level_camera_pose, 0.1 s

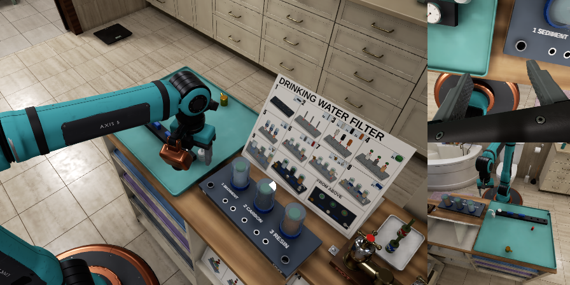R -71 690 576, 0 100 -1, 90 -1 -43, 69. Camera 844, -2 74 67, 100 3 0
R482673394500600499590499457069

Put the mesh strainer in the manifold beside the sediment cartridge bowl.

R466675406500600500594500466069
